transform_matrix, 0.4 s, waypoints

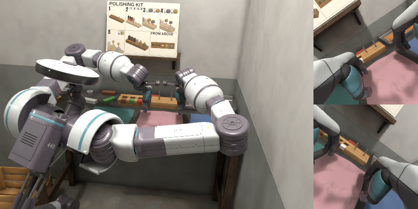R 718 -244 886, 0 -2 -100, 91 42 0, 46, tips 21 25 153, 30 91 155, 5 91 155. L 644 -73 883, 2 -2 -100, -91 -41 -1, 46, tips 21 -25 153, 30 -91 154, 6 -91 154. Base. Camera -586 -866 1582, 78 46 -43, 52 -85 3
right matrix: -0.417 0.909 0.002 0.718 0.909 0.417 -0.016 -0.244 -0.016 -0.005 -1.000 0.886; gripper: 0.046; thumb: 0.021 0.025 0.153; index: 0.030 0.091 0.155; middle: 0.005 0.091 0.155
left matrix: 0.412 -0.911 0.020 0.644 -0.911 -0.413 -0.020 -0.073 0.027 -0.010 -1.000 0.883; gripper: 0.046; thumb: 0.021 -0.025 0.153; index: 0.030 -0.091 0.154; middle: 0.006 -0.091 0.154
base: 0.000 0.000 0.000

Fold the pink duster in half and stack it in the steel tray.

right matrix: -0.410 0.912 0.003 0.704 0.912 0.410 -0.001 -0.232 -0.002 0.002 -1.000 0.822; thumb: 0.022 0.025 0.153
left matrix: 0.420 -0.907 0.000 0.628 -0.907 -0.420 0.006 -0.061 -0.006 -0.002 -1.000 0.821; thumb: 0.021 -0.024 0.153
